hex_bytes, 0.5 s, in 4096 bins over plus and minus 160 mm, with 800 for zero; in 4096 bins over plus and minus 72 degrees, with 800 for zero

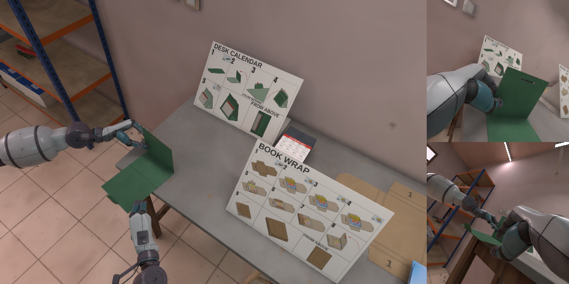R -225 936 409, -19 58 79, -7 -81 58, 13, tips 22 35 154, 23 82 155, 9 54 93. L -235 899 671, 80 48 -35, -51 26 -82, 0, tips 22 -51 152, 29 -69 154, 6 -66 154. Base. Camera 958, 3 79 61, 100 -3 0

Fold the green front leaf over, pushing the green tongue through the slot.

7CC7A788F71E849780E4B800800800800800800800800800800800800800800800FEE7F0802800800800800800800800800800800
